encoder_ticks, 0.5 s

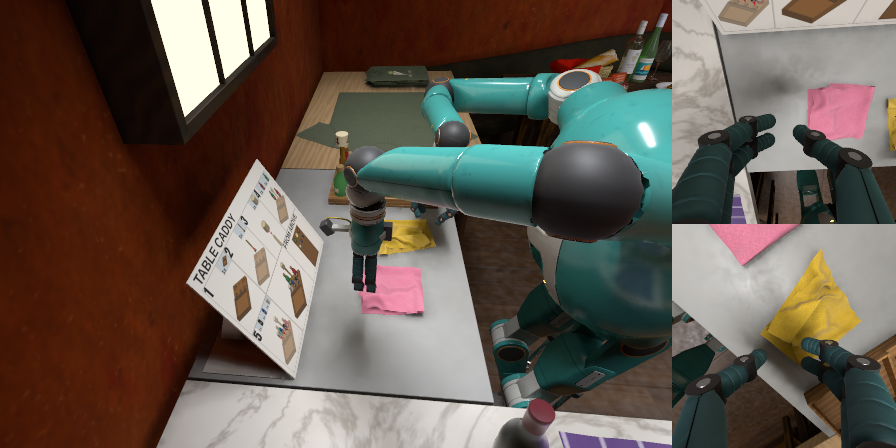R joints 83 50 -66 128 77 -100 127, 359 -116 104, 10 -12 -99, 83 -54 15, 36, tips 0 -27 146, 12 26 147, -12 26 147. L joints 122 61 -110 95 -65 70 -47, 505 194 178, -1 0 -100, -10 -99 0, 18, tips 0 18 146, 12 -17 146, -12 -17 146. Torso joints 461. Base. Camera 484 718 711, 11 -78 -61, -99 -11 -4
2991,2612,1293,3503,2926,906,3496,36,0,-27,146,12,26,147,-12,26,147,3441,2743,793,3128,1306,2841,1513,18,0,18,146,12,-17,146,-12,-17,146,461,0,0,2048

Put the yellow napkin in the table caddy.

2949,2659,1341,3490,2962,919,3674,36,0,-27,146,12,26,147,-12,26,147,3441,2743,793,3128,1306,2841,1513,18,0,19,146,12,-17,146,-12,-17,146,461,0,0,2048
